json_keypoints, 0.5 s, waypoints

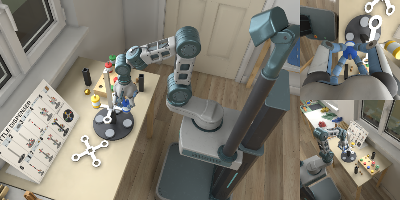R 470 55 211, 1 0 -100, 79 -61 0, 36, tips 0 -27 157, 27 0 157, 0 28 157, -28 0 156. Base. Camera 136 819 1281, 16 -60 -78, -96 -29 2
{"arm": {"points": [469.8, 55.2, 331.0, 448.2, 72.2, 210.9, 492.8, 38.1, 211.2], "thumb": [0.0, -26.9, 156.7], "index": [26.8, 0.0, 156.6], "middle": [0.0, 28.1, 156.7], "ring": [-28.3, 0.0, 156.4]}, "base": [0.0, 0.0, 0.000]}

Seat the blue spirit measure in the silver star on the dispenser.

{"arm": {"points": [469.5, 54.9, 331.3, 446.6, 73.2, 211.1, 494.3, 36.9, 211.5], "thumb": [0.0, -30.3, 156.9], "index": [30.2, 0.0, 156.7], "middle": [0.0, 31.4, 156.8], "ring": [-31.6, 0.0, 156.5]}, "base": [-0.3, 0.0, 0.000]}
